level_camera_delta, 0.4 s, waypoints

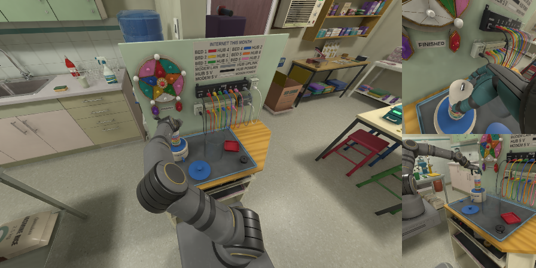R -156 517 586, -40 85 35, 66 0 75, 47, tips 13 -1 105, 13 80 106, 6 36 62. Base. Head -18 44. Camera 765, 0 69 72, 100 0 0

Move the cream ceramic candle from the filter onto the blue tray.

R495510504500500500490t500507500i500494500m500500500 B500500500 E501500
